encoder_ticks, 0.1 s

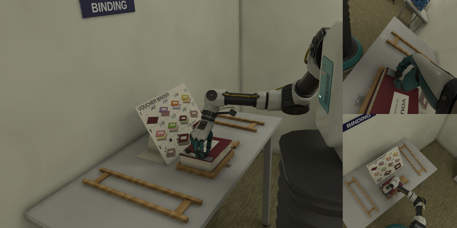R joints 5 47 88 79 -78 -66, 401 -409 94, 0 -1 -100, 46 89 -1, 30, tips 15 25 124, 23 69 125, 7 70 125, -10 40 66, -21 39 59. Torso joints 434. Base. Camera 235 659 696, 25 -90 -36, -97 -23 -9
2110,2581,3055,2951,1159,1292,30,15,25,124,23,69,125,7,70,125,-10,40,66,-21,39,59,434,0,0,2048

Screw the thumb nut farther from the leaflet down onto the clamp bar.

2183,2546,2987,2946,1033,1153,21,15,28,125,23,65,126,7,64,125,-10,40,65,-22,39,60,434,0,0,2048
